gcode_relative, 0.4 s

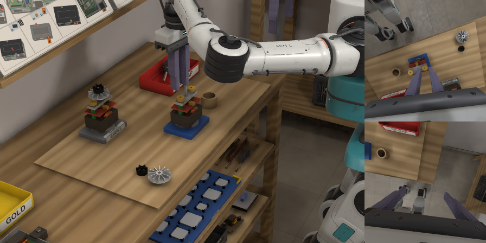R 355 -153 205, 0 0 -100, 0 -100 0, 128. L 487 265 168, 0 0 -100, 22 97 0, 26. Base. Camera -198 1517 955, 40 -74 -54, -89 -46 -3

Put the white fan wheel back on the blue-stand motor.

T2 G91 G1 X-10.9 Y43.1 Z16.3 A-0.3 B-0.3 C29.8 S74.6
